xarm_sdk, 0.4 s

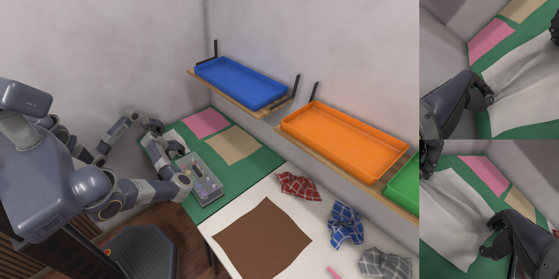R 509 53 15, 1 0 -100, 100 -8 1, 52, tips 15 14 124, 21 80 126, 4 80 125, -13 81 122, -28 83 109. L 562 256 17, 0 0 -100, -98 21 0, 0, tips 12 -40 123, 18 -53 126, 4 -53 125, -12 -47 122, -27 -49 109. Base. Camera 71 -682 915, 51 51 -69, 66 -74 -6
right.set_servo_cartesian([509.5, 52.7, 15.3, 179.7, 0.0, 85.1])
right.set_gripper_position(459)
right.move_thumb(14.9, 13.5, 123.8)
right.move_index(20.8, 80.3, 125.6)
right.move_middle(4.0, 80.4, 125.3)
right.move_ring(-12.8, 80.9, 121.7)
right.move_little(-27.6, 82.5, 109.4)
left.set_servo_cartesian([562.5, 255.7, 16.9, 179.9, -0.2, -101.8])
left.set_gripper_position(0)
left.move_thumb(12.3, -40.3, 123.3)
left.move_index(17.6, -53.5, 126.2)
left.move_middle(4.3, -53.4, 124.5)
left.move_ring(-12.2, -46.8, 121.8)
left.move_little(-27.1, -48.7, 109.0)
base.move(0.0, 0.0, 0.0)

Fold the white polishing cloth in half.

right.set_servo_cartesian([508.2, 50.5, 26.1, 179.9, 0.1, 85.1])
right.set_gripper_position(463)
right.move_thumb(14.9, 13.5, 124.8)
right.move_index(20.4, 81.4, 125.7)
right.move_middle(4.1, 80.2, 125.2)
right.move_ring(-12.8, 80.5, 121.6)
right.move_little(-27.5, 82.6, 109.4)
left.set_servo_cartesian([562.9, 256.4, 16.0, 179.9, -0.1, -101.8])
left.move_thumb(18.1, -60.9, 114.5)
left.move_index(19.6, -36.9, 119.6)
left.move_middle(4.1, -49.5, 122.8)
left.move_ring(-12.2, -46.7, 121.8)
left.move_little(-27.5, -49.1, 109.0)
base.move(0.2, 0.0, 0.0)
